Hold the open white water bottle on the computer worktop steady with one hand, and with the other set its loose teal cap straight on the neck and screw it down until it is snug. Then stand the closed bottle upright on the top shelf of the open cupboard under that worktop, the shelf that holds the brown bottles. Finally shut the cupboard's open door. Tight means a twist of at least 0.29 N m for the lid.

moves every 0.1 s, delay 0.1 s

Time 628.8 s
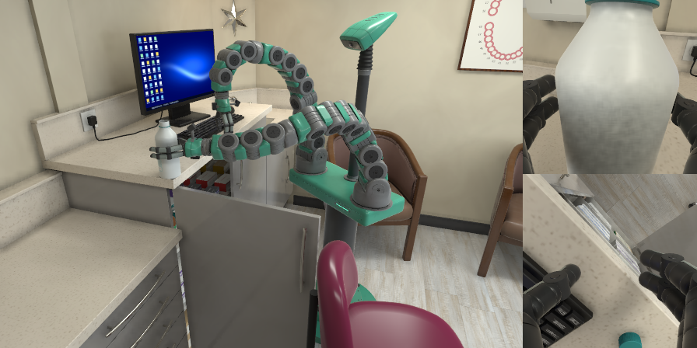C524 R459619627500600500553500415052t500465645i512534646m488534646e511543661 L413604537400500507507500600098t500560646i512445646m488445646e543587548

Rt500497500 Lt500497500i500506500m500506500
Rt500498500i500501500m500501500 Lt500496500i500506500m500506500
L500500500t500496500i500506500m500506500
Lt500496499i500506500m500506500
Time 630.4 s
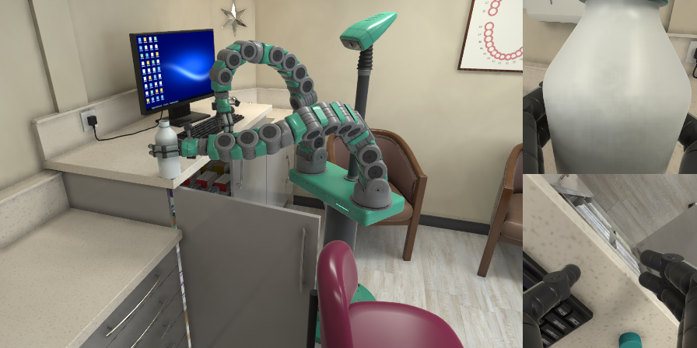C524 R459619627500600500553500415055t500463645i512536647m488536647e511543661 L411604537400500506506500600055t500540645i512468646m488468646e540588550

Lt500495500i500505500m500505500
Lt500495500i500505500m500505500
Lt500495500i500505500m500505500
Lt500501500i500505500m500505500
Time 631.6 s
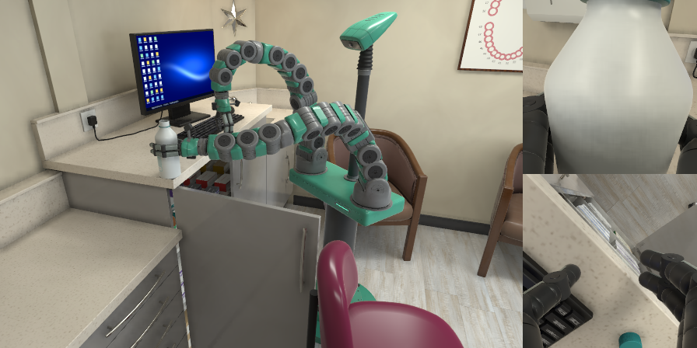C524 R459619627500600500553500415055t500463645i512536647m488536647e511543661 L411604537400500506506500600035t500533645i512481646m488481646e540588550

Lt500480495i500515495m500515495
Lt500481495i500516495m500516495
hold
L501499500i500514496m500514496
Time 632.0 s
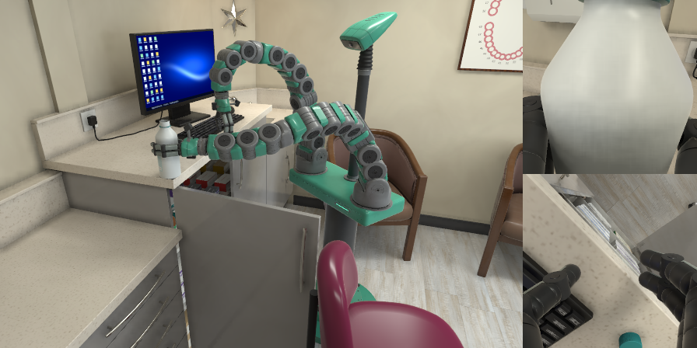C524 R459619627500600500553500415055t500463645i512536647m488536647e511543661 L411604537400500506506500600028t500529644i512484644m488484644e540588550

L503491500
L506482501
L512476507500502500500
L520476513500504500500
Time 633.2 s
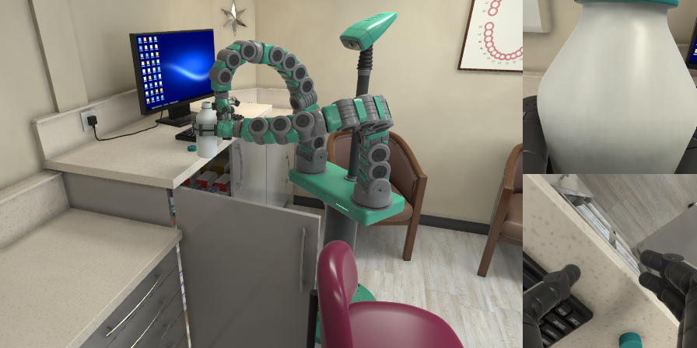C524 R459619627500600500553500415055t500463645i512536647m488536647e511543661 L444593564404499526526500596023t500527643i512487644m488487644e571579544

L538512531500510499500
L534523528500509498500
L525536520500507499500e511513493
L516547513499505499500e499514494
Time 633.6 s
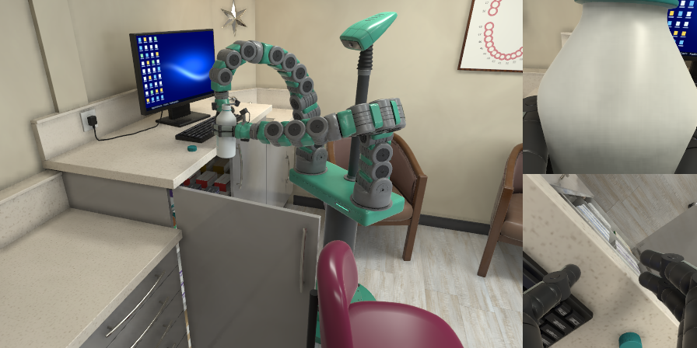C524 R459619627500600500553500415055t500463645i512536647m488536647e511543661 L460600577407499537537500593023t500527643i512487644m488487644e583582541

L507553505e490514493
R499499499 L502554501500502499500t500483495i500510497m500510497e485518492
R492496493499501501500 L500555500e481522490
R484494485499503501500 L500555500e479522491
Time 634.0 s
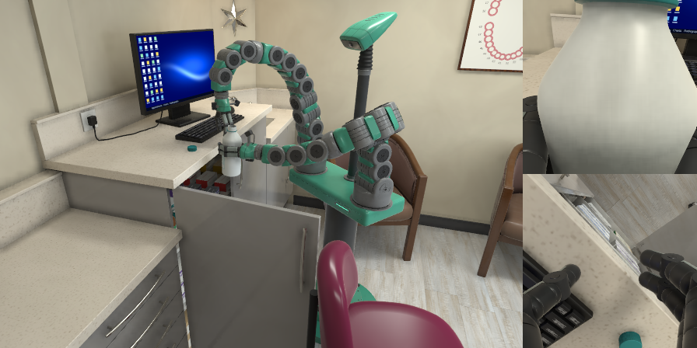C524 R458619627500600500553500415055t500463645i512536647m488536647e511543661 L462622580408499539539500592023t500527643i512487644m488487644e582593537

R478494479499504501500 L500555500e480524491
R473494475498504502500 L500553500
R471496473498504503500 L500551501
R472500474498504503500 L500545501
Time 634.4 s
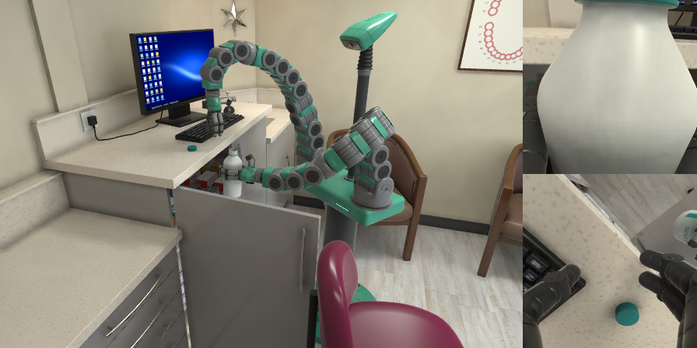C524 R448616617498600498548499413055t500463645i512536647m488536647e503546655 L462645579408499540540500592023t500527643i512487644m488487644e573606532

R476503477 L500540501
R479504479499502502500 L500533500
R483504483499502502500 L500526500
R488505488499502501500 L500519500
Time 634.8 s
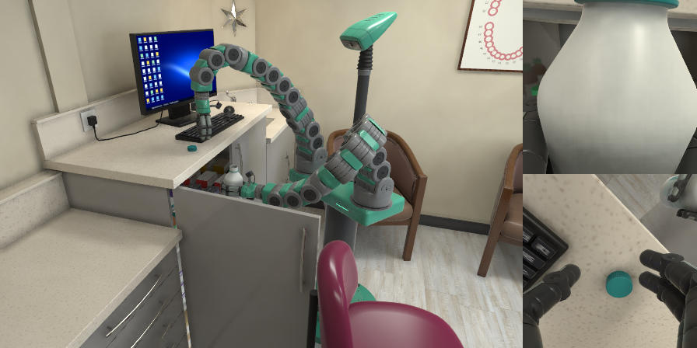C524 R438616608495600497545499411055t500463645i512536647m488536647e493553646 L462662579408499540540500592023t500527643i512487644m488487644e568620528

R493503493 L500511501
hold
hold
hold
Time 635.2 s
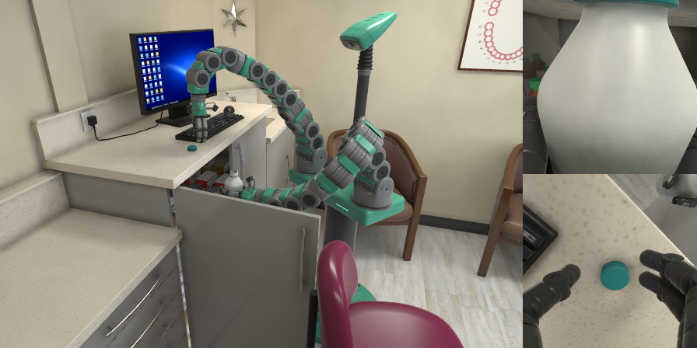C524 R435618605495600496544499410055t500463645i512536647m488536647e490556643 L462666580408499540540500592023t500527643i512487644m488487644e566624528

R496504497
R491508493 L500500500499500499500
R489512491
R489514492 L500499500500500499500
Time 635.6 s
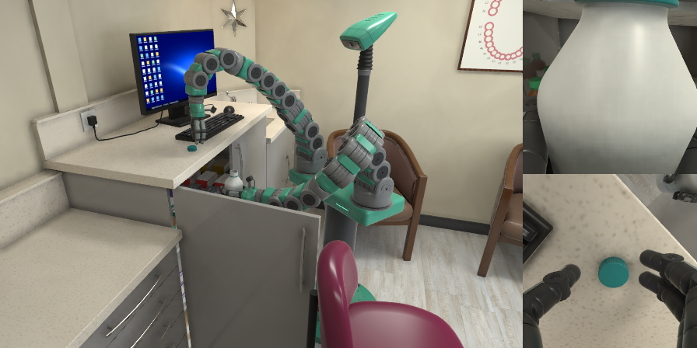C524 R433620603495600496544499410055t500463645i512536647m488536647e488557642 L462666579408500540540500592023t500527643i512487644m488487644e567624528

R491513494
R493511495
R495509496
R496506498
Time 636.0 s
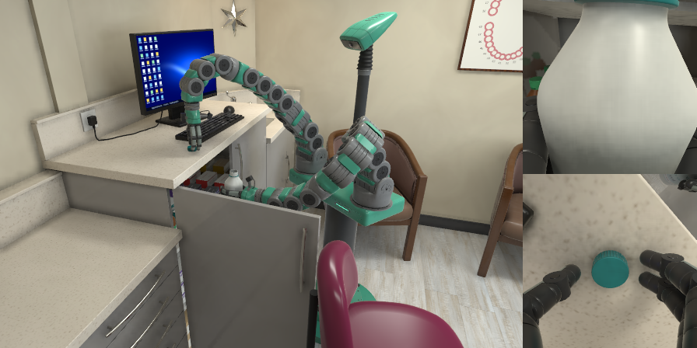C524 R429625601495600496544499410055t500463645i512536647m488536647e484562639 L462666579408500540540500592023t500527643i512487644m488487644e567624528

R498503499
hold
hold
hold
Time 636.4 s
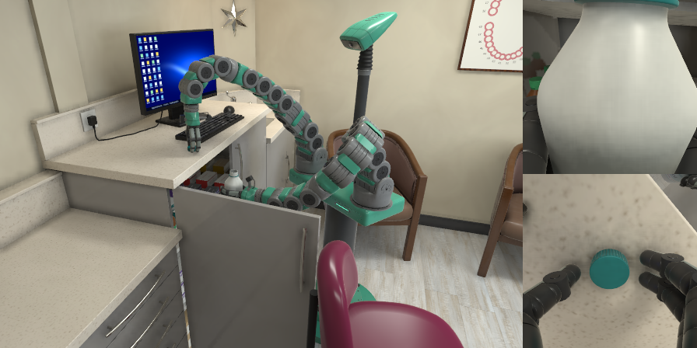C524 R428626600495600496544499410055t500463645i512536647m488536647e483563639 L462666579408500540540500592023t500527643i512487644m488487644e567624528

Rt500505500i500495500m500495500 Li500509498m500509498
hold
Rt500505500i500495500m500495500
Rt500505500i500495500m500495500
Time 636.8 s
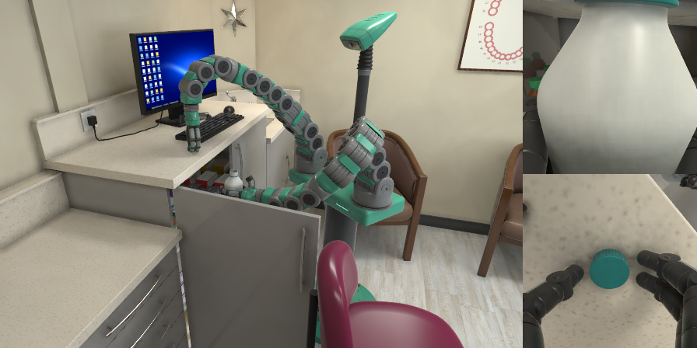C524 R428626600495600496544499410048t500467645i512532647m488532647e483563639 L462666579408500540540500592023t500527643i512487644m488487644e567624528

Rt500505500i500495500m500495500
Rt500505500i500495500m500495500
Rt500505500i500495500m500495500
Rt500505500i500495500m500495500
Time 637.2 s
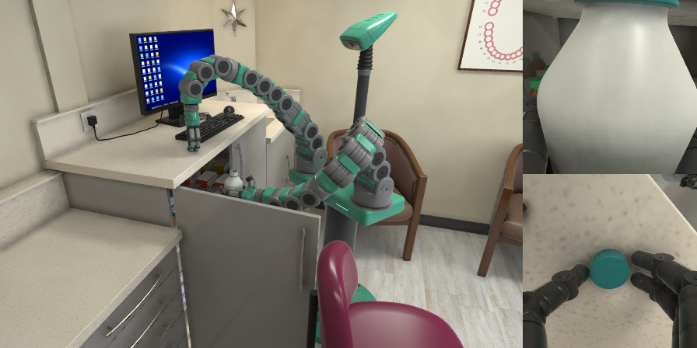C524 R428626600495600496544499410037t500472645i512527647m488527647e483563639 L462666579408500540540500592023t500527643i512487644m488487644e567624528

Rt500505500i500495500m500495500
Rt500502500i500495500m500495500
Ri500499500m500499500
Rt500505499i500497499m500497499
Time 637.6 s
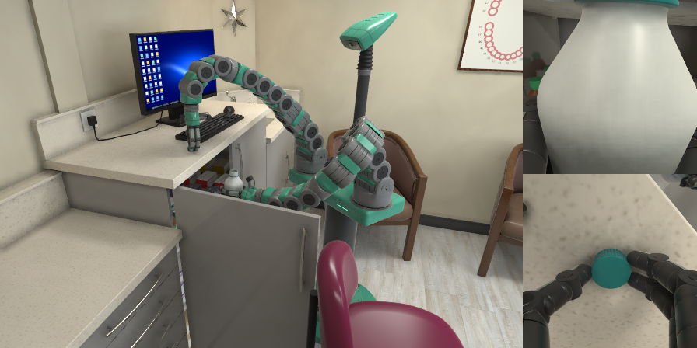C524 R428626600495600496544499410031t500475646i512523647m488524647e483563639 L462666579408500540540500592023t500527643i512487644m488487644e567624528

Rt500509497i500495498m500495498
Rt500510497i500494498m500493498
Rt500510497i500493498m500492498
hold
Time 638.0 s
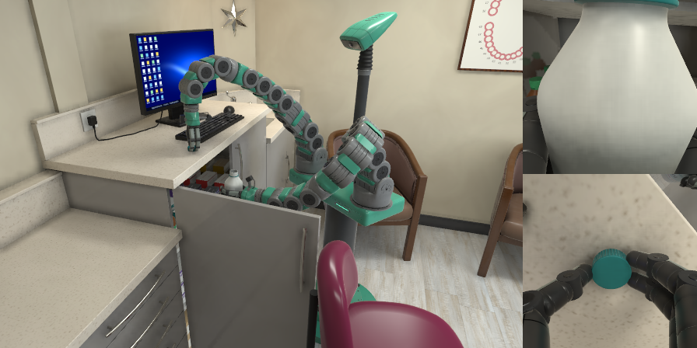C524 R428626600495600496544499410030t500476645i512523647m488524647e483563639 L462666579408500540540500592023t500527643i512487644m488487644e567624528

hold
R504494503500498500500
R509487506500495500500
R516481507500492500500
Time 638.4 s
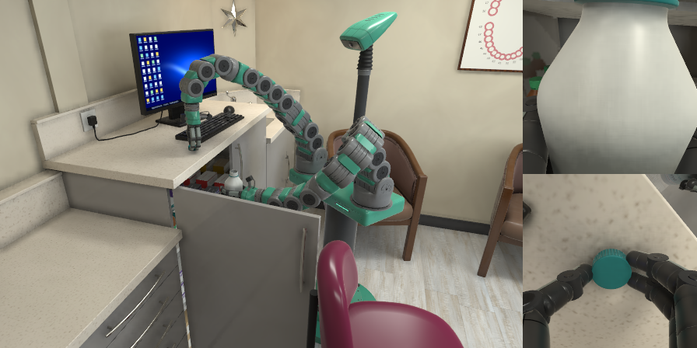C524 R429625601495600496546499411030t500476645i512523647m488523647e484562639 L462666579408500540540500592023t500527643i512487644m488487644e567624528

R521480505500490500500
R524486496500487500500
R525494486500483500500
R525497480500482500500
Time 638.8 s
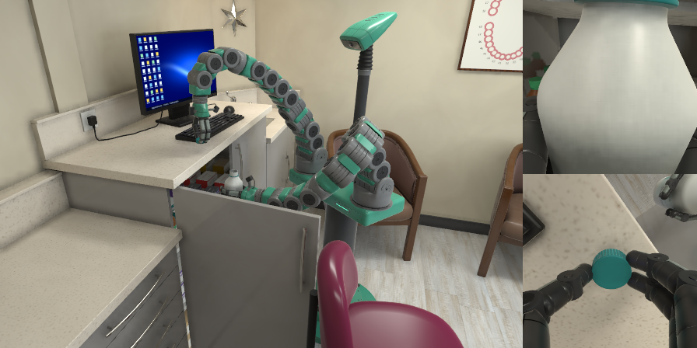C524 R439618601495600495560499420030t500476645i512523647m488523647e491555642 L462666579408500540540500592023t500527643i512487644m488487644e567623528

R526499479500482499500
R526500478500481499500
R526501478500481500500
R526501478500482500500
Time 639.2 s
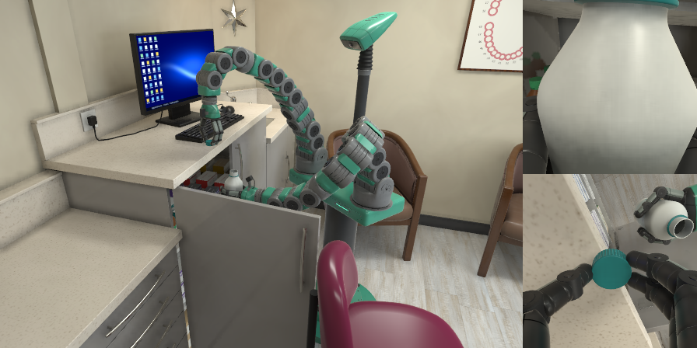C524 R450618592497600494580499440030t500476645i512523647m488523647e498553638 L462666579408500540540500592023t500527643i512487644m488487644e567623528

R526500478500482500500
R526500479500481500500
R526502479500481500500
R523508482500482499500
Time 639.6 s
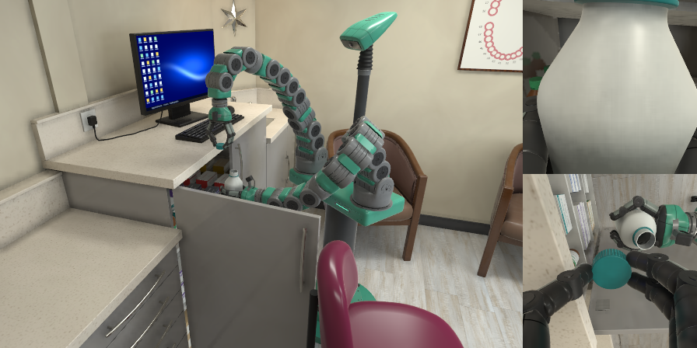C524 R461618583498600493594500465030t500476645i512523647m488523647e505553633 L462666579408500540540500592023t500527643i512487644m488487644e567624528

R519514485500482499500
R515520490500483500500
R512523493500485500500
R508523495500488500500
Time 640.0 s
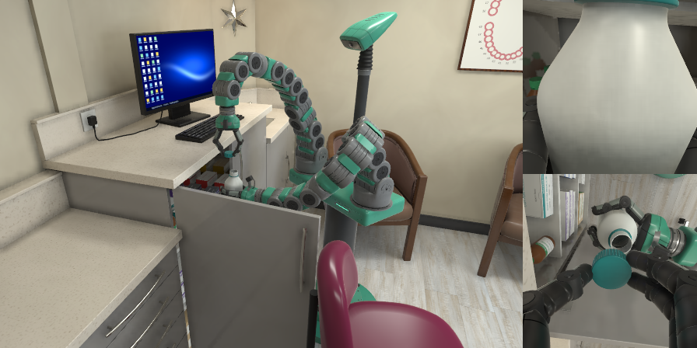C524 R469625577500600493600499490030t500476645i512523647m488523647e510554630 L462666580408500540540500592023t500527643i512487644m488487644e567624528

R505522497500490500500
R503519499500492500500
R502514499499494500500
R501507500
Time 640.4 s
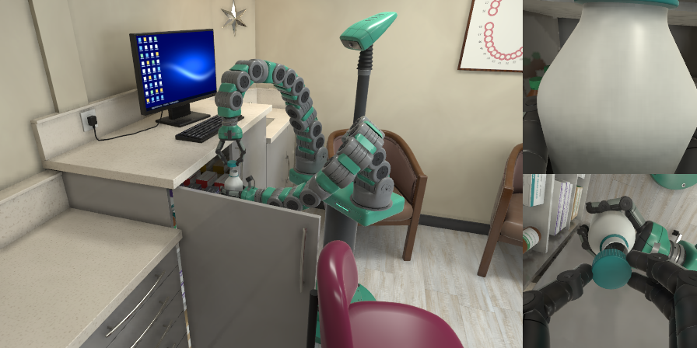C524 R471634576501600493600499504030t500476645i512523647m488523647e511556628 L462666579408500540540500592023t500527643i512487644m488487644e567624528

hold
R500500500
hold
R500501500
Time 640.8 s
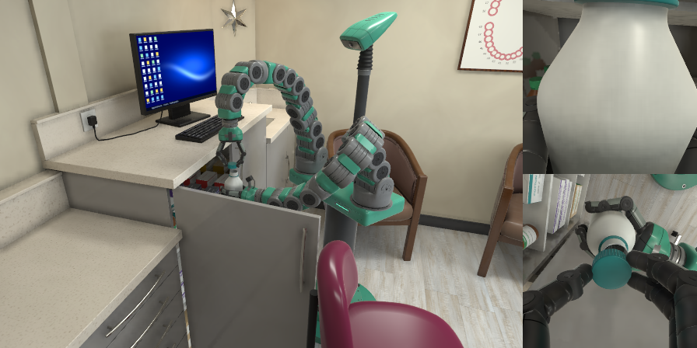C524 R471635576501600493600499506030t500476645i512523647m488523647e511556628 L462666579408500540540500592023t500527643i512487644m488487644e567624528

R501503500500500499500
R501505500500500498500
R501505501500500498500
R501505501499500498500
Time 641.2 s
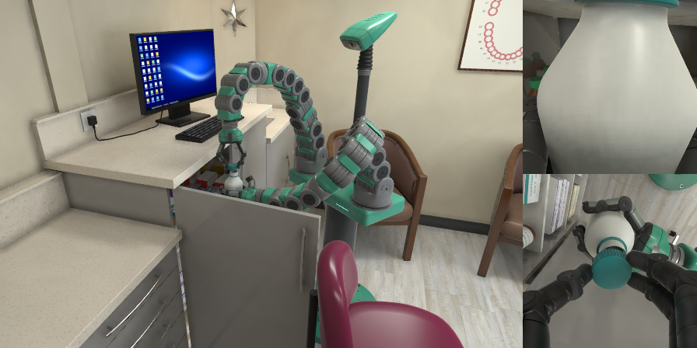C524 R472637576503600493600497506030t500476645i512523647m488523647e510557628 L462666579408500540540500592023t500527643i512487644m488487644e567624528

R501505501499500498500
R500505500
R500505500500500499500
R500505500
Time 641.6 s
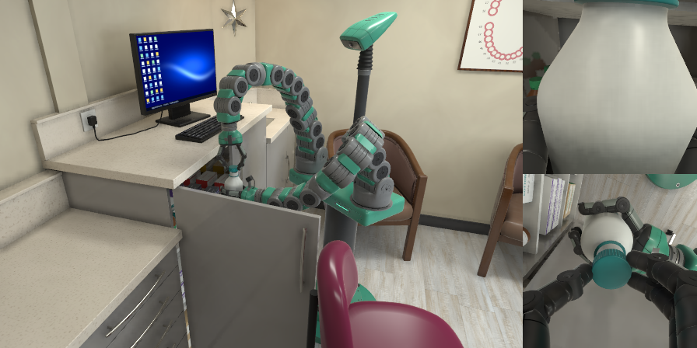C524 R472639576506600492600495506030t500476645i512523647m488523647e509558629 L462666579408500540540500592023t500527643i512487644m488487644e567624528

R500505500
R500505500
R500505500
R500504500
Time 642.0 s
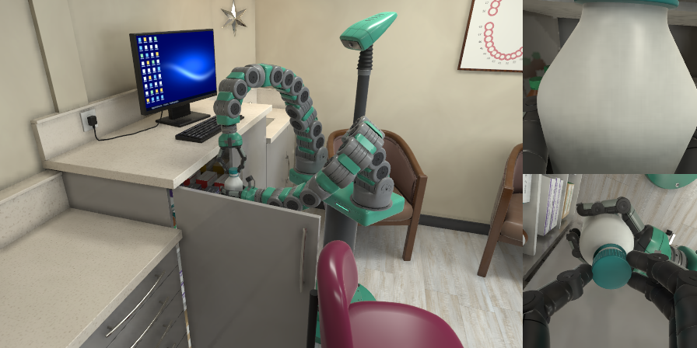C524 R472642576506599492600494506030t500476645i512523647m488523647e508558628 L462666579408500540540500592023t500527643i512487644m488487644e567624528

R500504500
R500504501
hold
hold
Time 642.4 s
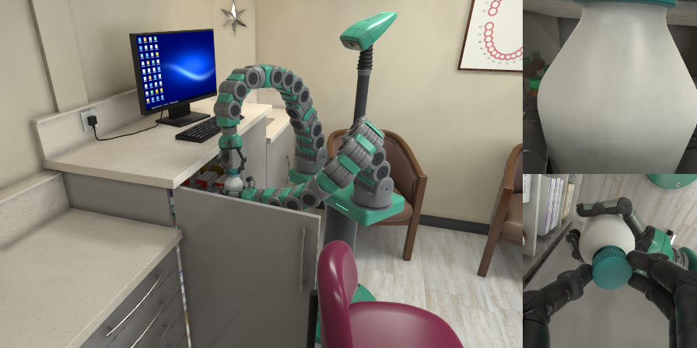C524 R472643576506600492600495506029t500477645i512523647m488524647e508559628 L462666580408500540540500592023t500527643i512487644m488487644e567624528

hold
R501502499502500500500
R501502497506500502500
R501501495509500502500
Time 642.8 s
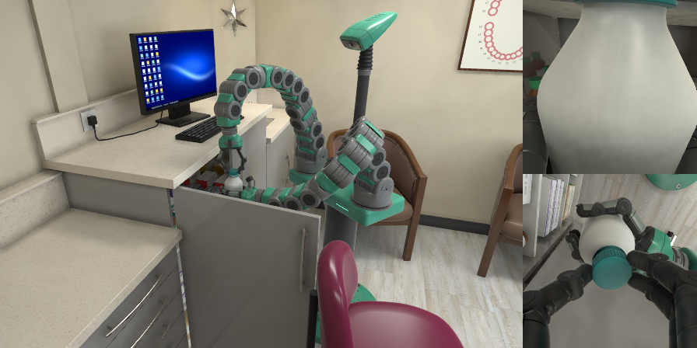C524 R472643576505600494600495506029t500477645i512523647m488524647e508559628 L462666579408500540540500592023t500527643i512487644m488487644e567624528

R501501494509500502500
R501503495507500502500
R500500500500500500500 L500499500500500499500
hold
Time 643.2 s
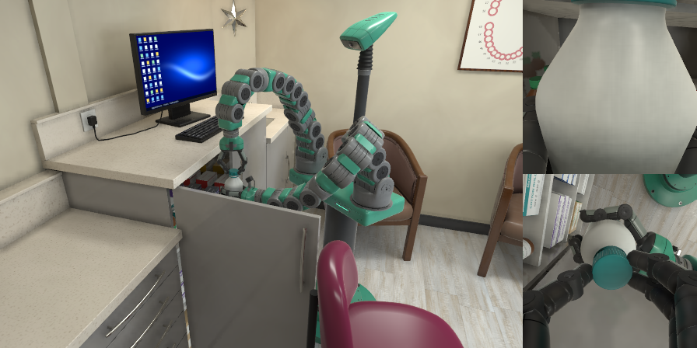C524 R472643574501600505600498505029t500477645i512524647m488523647e510562620 L462666579409499540540499591023t500527643i512487644m488487644e567624528

hold
hold
L500500500499500500500
hold
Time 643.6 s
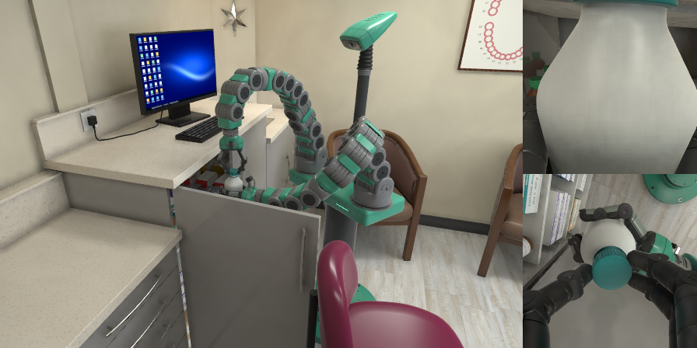C524 R472642575502600503600498505029t500477645i512523647m488524647e510561621 L462666579408499540540499591023t500527643i512487644m488487644e567623528

hold
R500500498503500500500
R500500495508500501500
R500500494509500502500
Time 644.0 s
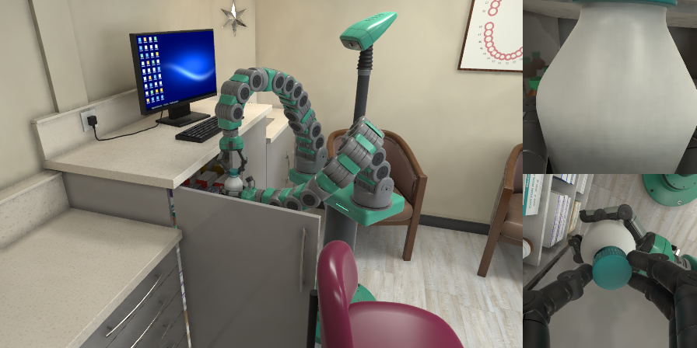C524 R472642574502600506600498505029t500477645i512524647m488524647e510562620 L462666579409499540540499591023t500527643i512487644m488487644e566624528

R501502496506500501500
R500504497
R500506499t500508498i500491498
R500499500 L500499500500500500500
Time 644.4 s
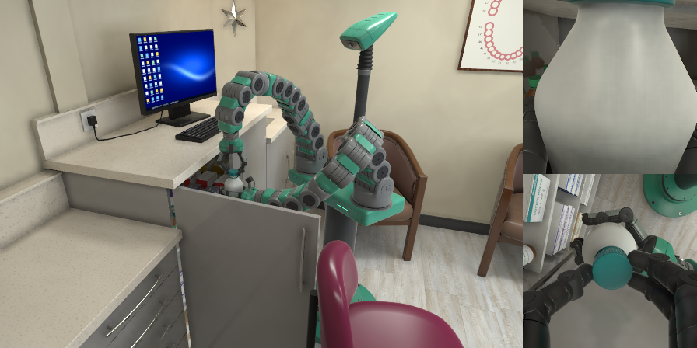C524 R472643573500599513600499505029t500477645i512524647m488523647e509566614 L462666579409499541541497591023t500526643i512486644m488487644e566623527

hold
L500498500498499499500
hold
hold
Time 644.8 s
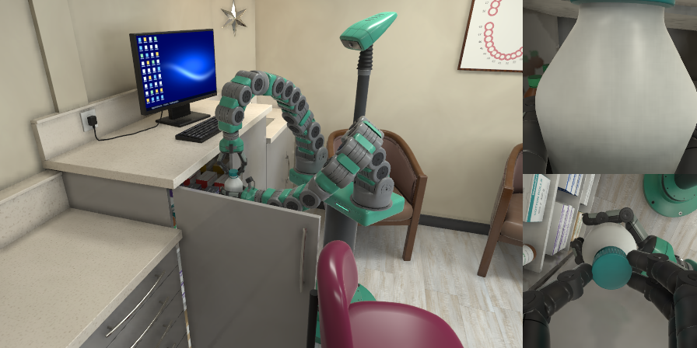C524 R472643573500599513600499505029t500477645i512524647m488523647e509566614 L462666579409499541541497591023t500526643i512486644m488487644e566623527

hold
R500500499501500500500
R500501497504500499500
R500501496505500498500
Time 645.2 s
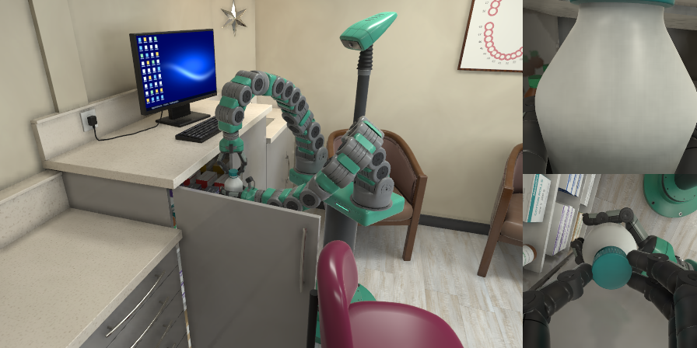C524 R472642573500599514600499505029t500477645i512524647m488523647e509566614 L462666579409499541541497591023t500526643i512486644m488487644e566623527

R500502496
R500504498
R500499500 L500499500500500500500
hold
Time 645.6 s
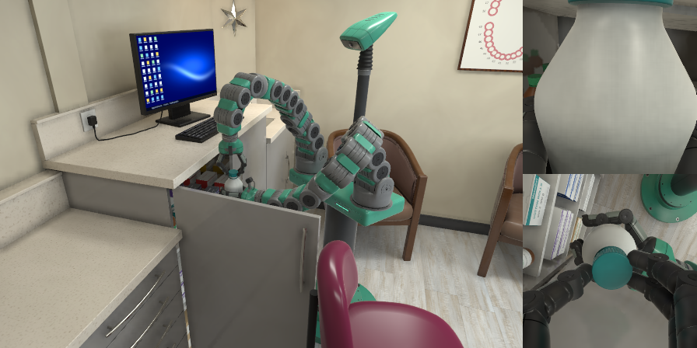C524 R472643572502598518600497505029t500477645i512524647m488523647e507569611 L463666579409499541541495591023t500526643i512486644m488487644e566623527

hold
L500499500498499500500
hold
hold
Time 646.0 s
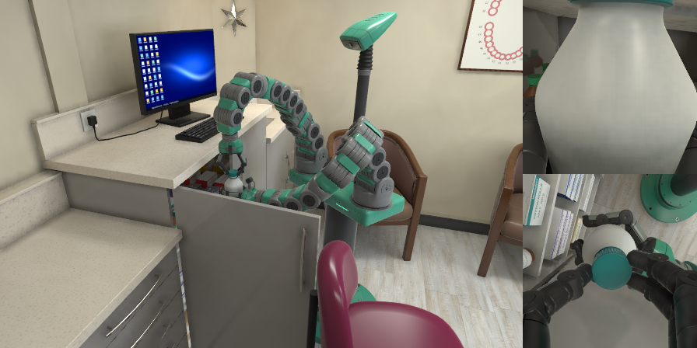C524 R472643572502598518600497505029t500476645i512524647m488523647e507569611 L463666578409499541541495591023t500526643i512486644m488487644e566623527

R501500499t500505499i500495498m500496499
Rt500501500i500499500m500499500
Rt500499500i500501500m500501500
Rt500498500i500502500m500502500
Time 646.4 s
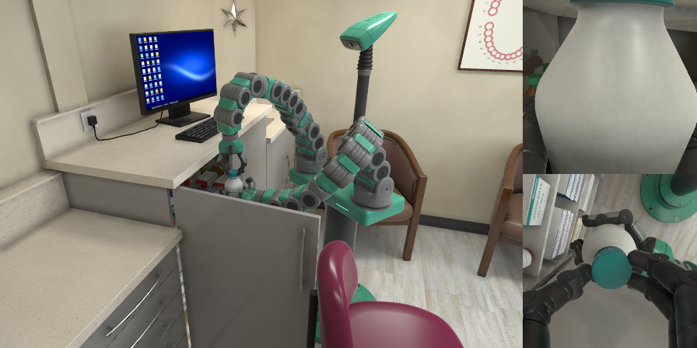C524 R472643572502598518600497505031t500476646i512525647m488523647e507569611 L463666578409499541541495591023t500526643i512486644m488487644e566623527

Rt500498500i500502500m500502500
Rt500497500i500502500m500503500
R500500500t500494500i500507499m500507500
Ri500505499m500506500
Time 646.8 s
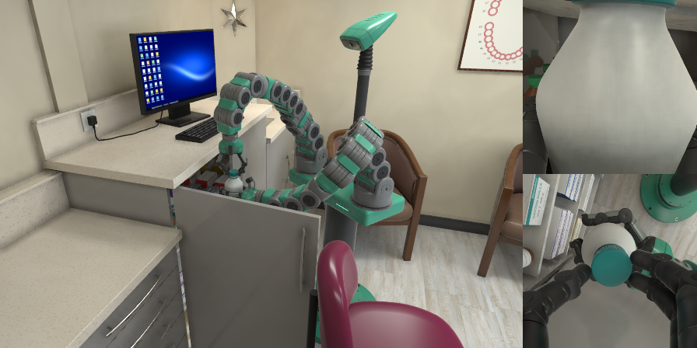C524 R472643572502598518600497505036t500473646i512527648m488526647e507569611 L463666579409499541541496591023t500526643i512487644m488487644e566624527

hold
Ri500501500
R500500501498497500500 L500499500499500499500
R501500502493491500500i500499500 L499499499498500500500
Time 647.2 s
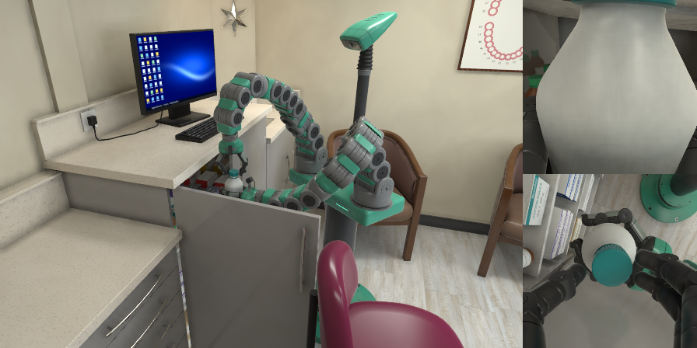C524 R472643572502598517600497505046t500468646i512532647m488531647e507569611 L463666578409499541541496591023t500526643i512487644m488487644e566624527

R501500503489488501500 L499500498497500500500
R501499502487487501500 L500500497496500500500
R501500501490489500500
L500500499
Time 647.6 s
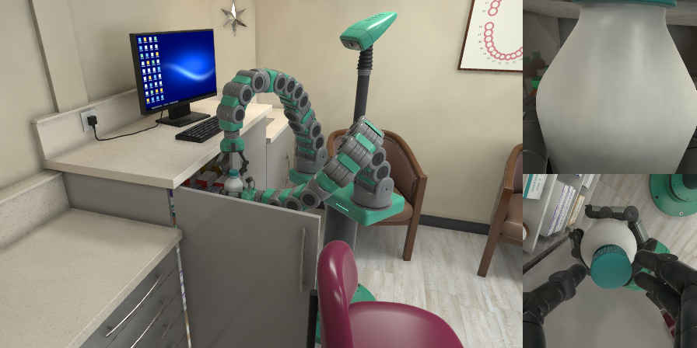C524 R473643573500600502597500523045t500468646i512531647m488531647e511563619 L462666578409500541541501591023t500526643i512487644m488487644e566623527

hold
R500500500
hold
R499500501t500506500i500495500m500494500
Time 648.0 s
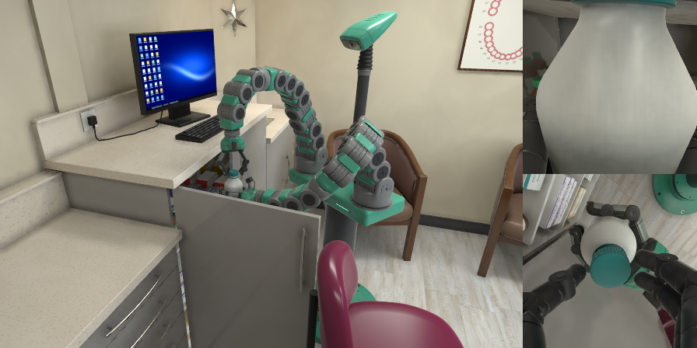C524 R473643573500600500597500525045t500468646i512531647m488531647e512561621 L462666577409500541541501591023t500526643i512487644m488487644e566623527

R499500502
R499500502t500506500i500495500
Rt500506500i500495500m500494500
Rt500506500i500495500m500494500
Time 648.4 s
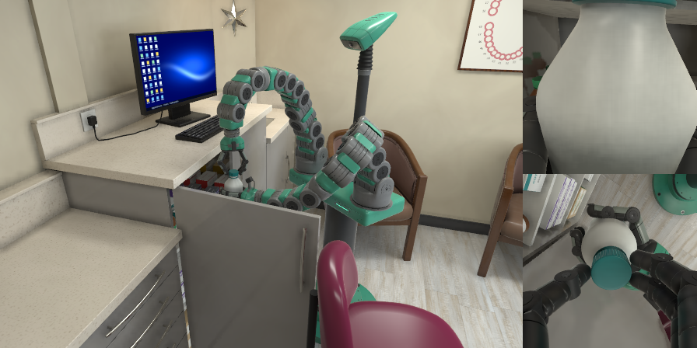C524 R472643573500600500597500525035t500474646i512526647m488526647e511561622 L462666577409500541541501591023t500526643i512487644m488487644e566623527

Rt500501500i500495500m500494500
Rt500504499i500498500m500497499
Rt500513495i500492497m500490496
R500500500500505500500t500522491i500486495m500485494 Lt500483494i500510497m500509498
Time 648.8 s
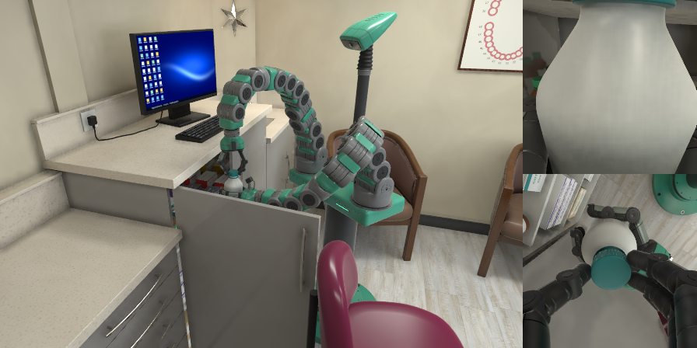C524 R472643573500600500597500525031t500475646i512524647m488524647e511561622 L462666577409500541541501591023t500526643i512487644m488487644e566623527

R500500500500515500500t500525490i500483494m500482494
R500500500500528500500m500482494
R500500500500542500500t500523491
R500500500500550500500
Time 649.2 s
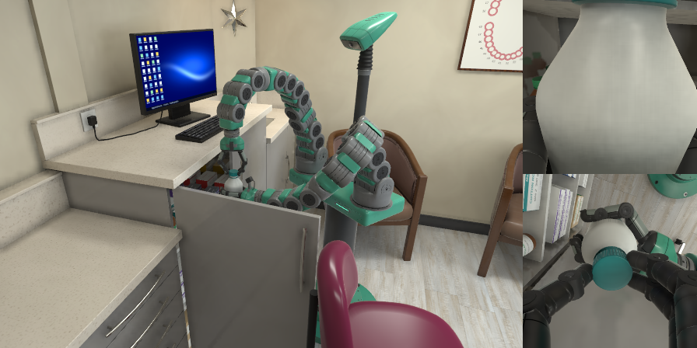C524 R472643573500600500600500495028t500478645i512523646m488523647e511561621 L462666577409500541541501591022t500526643i512487644m488487644e566623527

R500500501500553500500
R500500500500553500500
R500500500500553500500
R500500500500552500500
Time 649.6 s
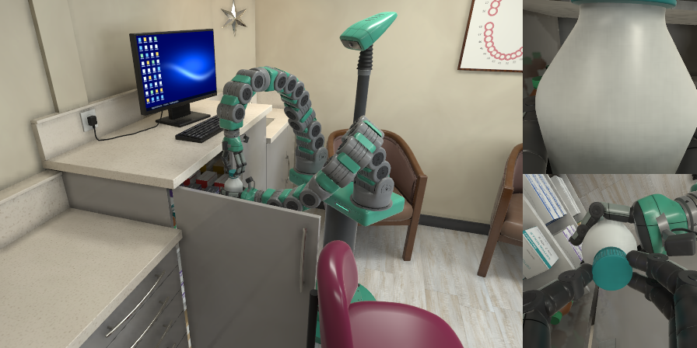C524 R472643574500600501567501426028t500478645i512523646m488523646e512561621 L462666577409500541541500591022t500526643i512487644m488487644e566623527

R500500500500553500500
R500500500500553500500 L500499500
R500500500500553500500
R500500500499553500500
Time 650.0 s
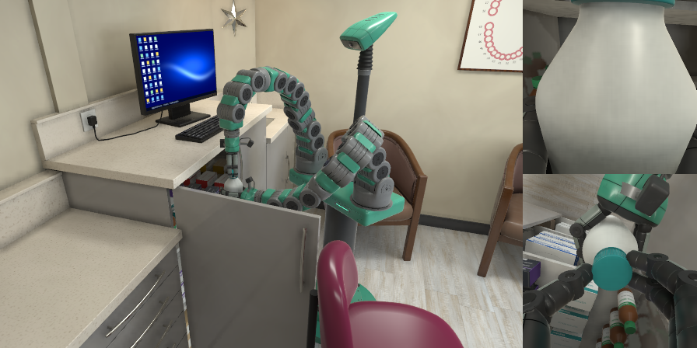C524 R472643574500600501495501400028t500477645i512523646m488523646e512562621 L462666577409500541541500591022t500526643i512487644m488487644e566622527

R500500500499553500500
R500500500500553499500
R500500499500553499500
R500500499500553500500
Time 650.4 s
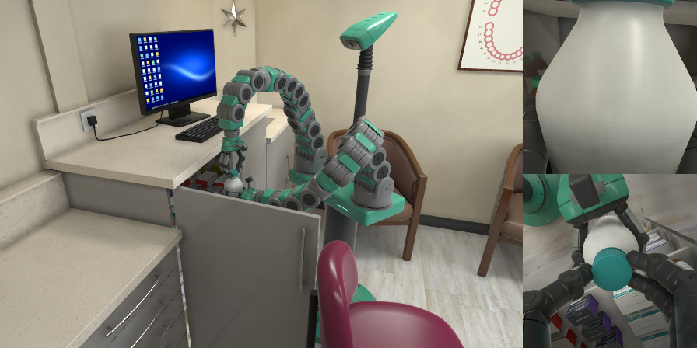C524 R472643574500600500425500434028t500477645i512523646m488523646e512562621 L462666577409500541541500591022t500526643i512487644m488487644e566622527

R500500500500553500500
R499500500500553499500
R500500500500553499500
R500500500500553499500 L500499500499500500500
